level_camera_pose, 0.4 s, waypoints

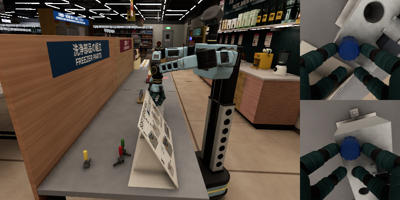R 44 395 1231, 0 100 0, 96 0 -29, 26, tips 19 -21 131, 19 22 131, -19 13 131, -19 -12 131. L 51 398 1037, 0 100 0, 86 0 51, 27, tips 19 20 131, 19 -23 131, -19 -12 131, -19 13 131. Base. Camera 1375, 1 34 94, 100 -2 0
R511599558500600500596500471026t500500500i500500500m500500500r500500500 L513599509500600500586500551027t500500500i500500500m500500500r500500500 B500500500

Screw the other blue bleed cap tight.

R510599558500600500592500462027i500499500m500495500r500507500 L512599509500600500591500542027m500506500r500494500
